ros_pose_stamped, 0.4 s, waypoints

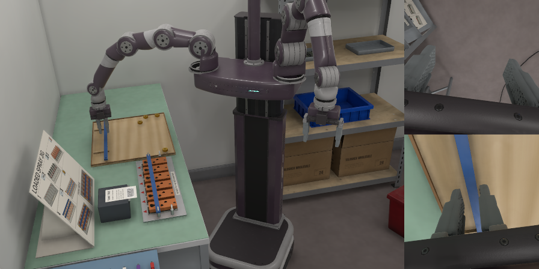R 213 -665 65, 0 2 -100, -58 81 2, 24. L 375 382 293, 0 0 -100, 0 100 0, 94. Base. Camera 1686 585 1031, -79 -39 -48, -42 91 -5
right_pose: {position: {x: 0.2129, y: -0.6646, z: 0.0653}, orientation: {x: -0.307, y: 0.952, z: 0.009, w: 0.002}}
right_gripper: {position: 0.0236}
left_pose: {position: {x: 0.3746, y: 0.3821, z: 0.2933}, orientation: {x: 0.000, y: -1.000, z: 0.000, w: 0.001}}
left_gripper: {position: 0.0940}
base: {forward: 0.0000, left: 0.0000, turn_left: 0.000}

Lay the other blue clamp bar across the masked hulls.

right_pose: {position: {x: 0.2126, y: -0.6640, z: 0.0307}, orientation: {x: -0.307, y: 0.952, z: 0.005, w: 0.000}}
left_pose: {position: {x: 0.3747, y: 0.3825, z: 0.2931}, orientation: {x: 0.000, y: -1.000, z: 0.000, w: 0.001}}
base: {forward: -0.0001, left: 0.0000, turn_left: 0.000}
